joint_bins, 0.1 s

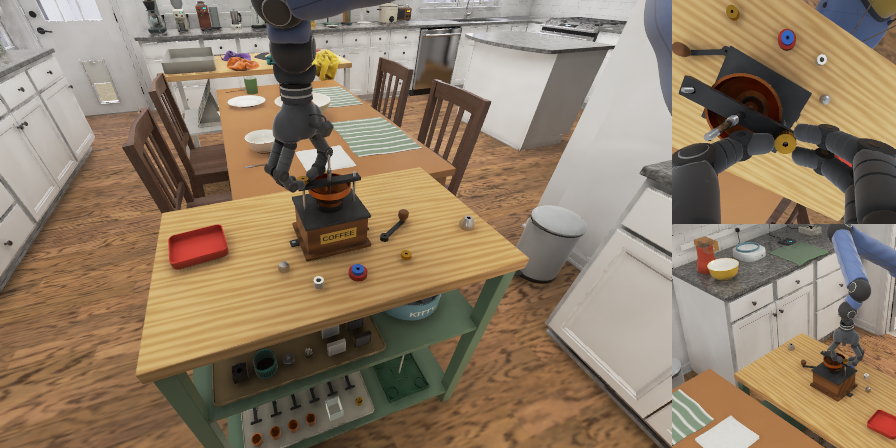R joints 126 13 -114 97 -71 33 39, 745 41 173, 0 0 -100, -67 74 0, 21, tips 0 -23 158, 15 21 160, -15 20 160. Torso joints 497. Base. Head -3 38. Camera 143 -7 525, 79 -3 -62, -4 -100 0

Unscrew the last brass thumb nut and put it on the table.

128 128 128 128 127 128 131 34 128 128 128 128 128 128 128 128 128 128 128 128 128 128 128
